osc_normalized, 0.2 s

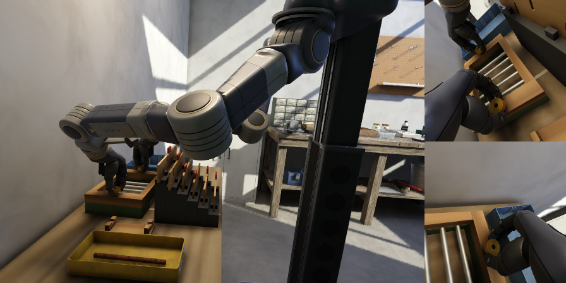R 537 -24 80, 0 1 -100, 73 -68 -1, 22, tips 15 28 124, 24 65 126, 6 64 125, -10 42 56, -22 42 51. L 534 177 79, 0 0 -100, -4 100 0, 21, tips 16 -29 124, 24 -65 125, 7 -66 125, -10 -43 56, -22 -41 51. Base. Camera 208 765 369, 9 -97 -21, -99 -10 7

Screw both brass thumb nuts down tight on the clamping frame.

[0.004, -0.002, 0.003, -0.003, -0.003, -0.512, 0.86, 0.000, 0.000, 0.000, 0.000, 0.000, 0.000, 0.000, 0.000, 0.000, 0.000, 0.000, 0.000, 0.000, 0.000, 0.000, 0.003, 0.000, -0.003, 0.005, 0.003, -0.502, 0.87, 0.000, 0.000, 0.000, 0.000, 0.000, 0.000, 0.000, 0.000, 0.000, 0.000, 0.000, 0.000, 0.000, 0.000, 0.000, 0.000, 0.000, 0.000]
